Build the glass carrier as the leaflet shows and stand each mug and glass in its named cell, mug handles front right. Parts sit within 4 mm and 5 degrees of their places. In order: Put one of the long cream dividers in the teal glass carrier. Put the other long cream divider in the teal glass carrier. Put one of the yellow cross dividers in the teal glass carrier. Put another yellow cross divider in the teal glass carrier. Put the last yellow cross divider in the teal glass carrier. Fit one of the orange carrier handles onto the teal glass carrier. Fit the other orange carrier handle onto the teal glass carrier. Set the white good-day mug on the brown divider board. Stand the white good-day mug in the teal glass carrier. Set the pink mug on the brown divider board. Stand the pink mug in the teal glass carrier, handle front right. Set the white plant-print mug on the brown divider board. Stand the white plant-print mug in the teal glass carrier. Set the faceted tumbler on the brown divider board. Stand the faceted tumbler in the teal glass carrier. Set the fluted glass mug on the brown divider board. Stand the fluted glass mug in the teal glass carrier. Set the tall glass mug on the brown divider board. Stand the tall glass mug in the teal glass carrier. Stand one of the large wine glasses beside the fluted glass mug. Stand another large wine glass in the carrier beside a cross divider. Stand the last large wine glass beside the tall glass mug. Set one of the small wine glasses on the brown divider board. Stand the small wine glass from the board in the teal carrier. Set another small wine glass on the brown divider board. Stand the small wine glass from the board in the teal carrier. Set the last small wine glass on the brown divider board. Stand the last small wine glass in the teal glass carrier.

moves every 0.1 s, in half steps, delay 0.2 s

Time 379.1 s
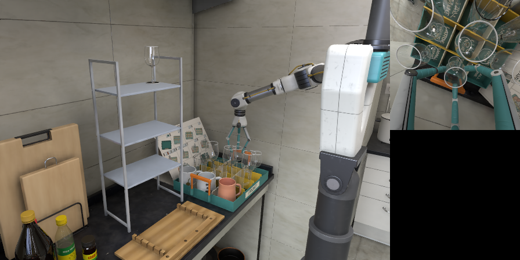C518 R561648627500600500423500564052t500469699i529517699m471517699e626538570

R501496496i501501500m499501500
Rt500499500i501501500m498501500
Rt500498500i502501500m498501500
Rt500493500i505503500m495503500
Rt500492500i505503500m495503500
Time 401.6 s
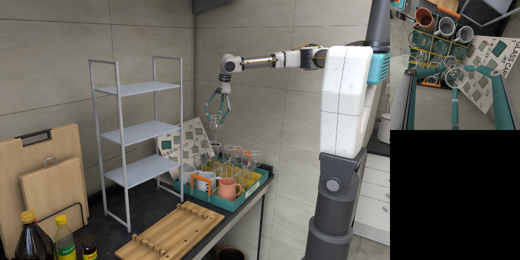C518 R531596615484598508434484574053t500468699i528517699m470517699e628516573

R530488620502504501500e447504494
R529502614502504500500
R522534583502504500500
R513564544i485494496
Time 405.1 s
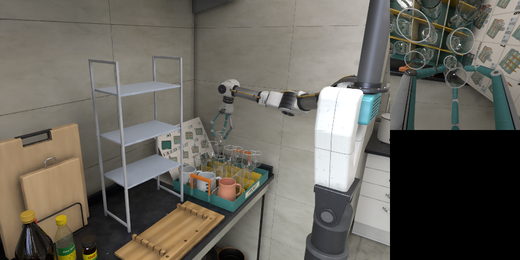C518 R538632643485598509437483576053t500469699i528517699m470518699e611567567

hold
R501508494
R501522494
R501538494
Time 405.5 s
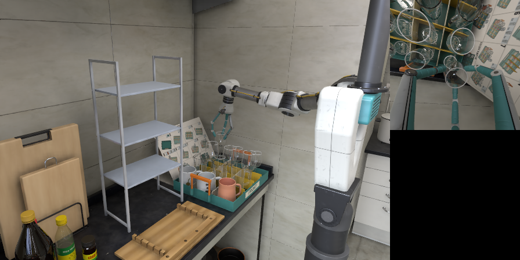C518 R538632643485598509437484576053t500469699i528517699m470518699e611567567

R499544494t499509499
R501548494
R501546494
R501538496
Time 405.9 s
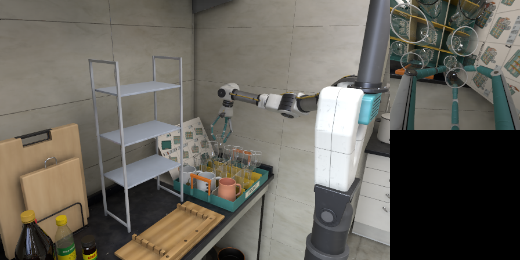C518 R538639643485599509437484576053t500469699i528517699m470518699e609570566

R501528496
R501522496
R503518493
hold
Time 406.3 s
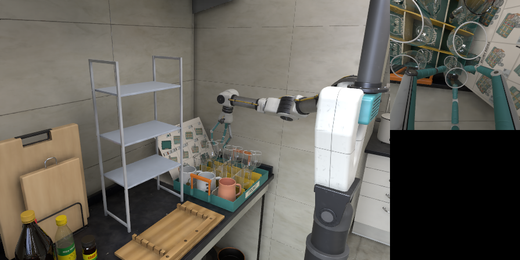C518 R538647643485599509437484576053t500469700i528517699m470518699e608572565

R503504495t500506498i489495497m512495497
Rt500502499i496498499m504498499
Rt500499500i501500500m499500500
Rt500498500
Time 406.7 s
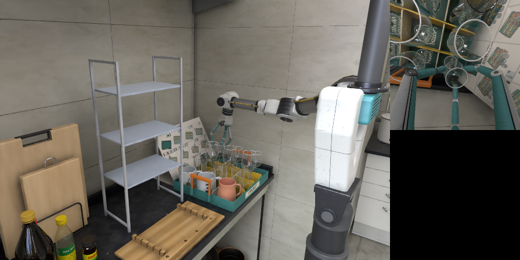C518 R538649643485598509437484576053t500469699i529517699m470519699e608573564

Rt500497500i501500500m498500500
Rt500497500i501501500m498501500
Rt500493500i504503500m495502500
Rt500492500i507504500m495503500
Rm497501500
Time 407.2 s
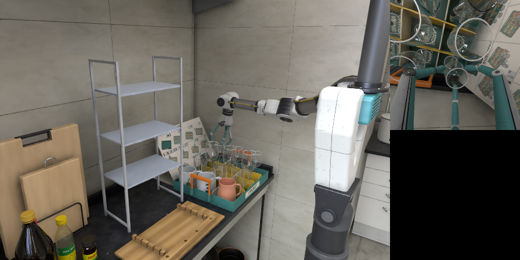C518 R538649643485598509437484576062t500464699i532519699m467520699e608573564

Ri502501500
hold
hold
R501478496
R501456496i500499500
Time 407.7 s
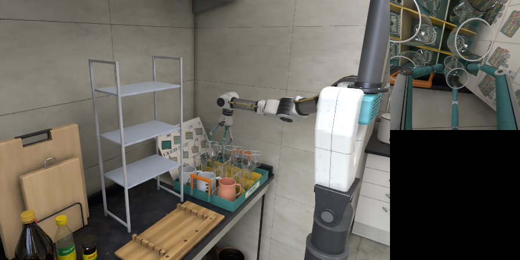C518 R538649643485598509437484576072t500458699i537522699m464521699e608573564

R501424496
R503404493
R507388484
R514382470
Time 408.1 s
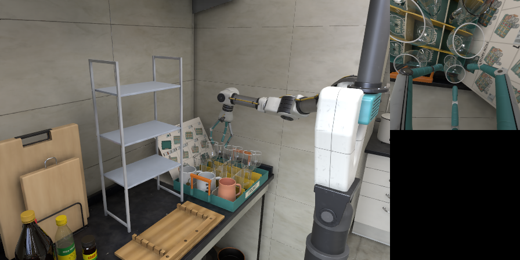C518 R538636643485598509437483576071t500458699i537521699m464521699e610570566

R525388449e564482518
R535402430e577492515
R537416423e577492513
R534428426498500500500
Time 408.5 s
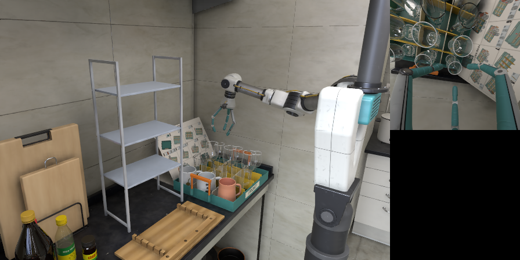C518 R541620636485598510437483576071t500458699i537521699m464521699e621567569

R525446441
R517464459
R509480477
hold
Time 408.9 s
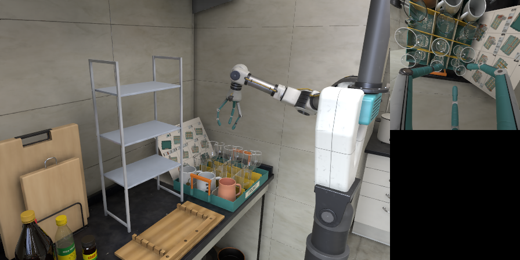C518 R546609625484598510437483576071t500458699i537521699m464521699e631567570

hold
hold
hold
hold
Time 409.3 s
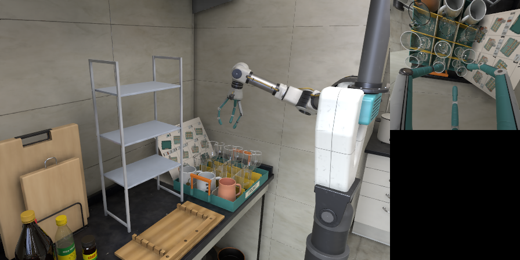C518 R547609625485598509437483576071t500458699i537521699m464521699e631566570

hold
R499498496
hold
R500498498
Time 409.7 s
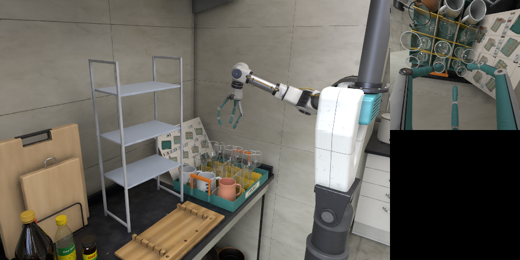C518 R547609625485598509437483576071t500458699i537521699m464521699e631566570

hold
hold
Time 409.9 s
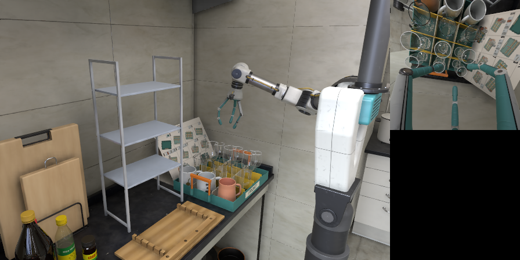C518 R547609625485598509437483576071t500458699i537521699m464521699e631566570

hold
hold
hold
hold
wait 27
done
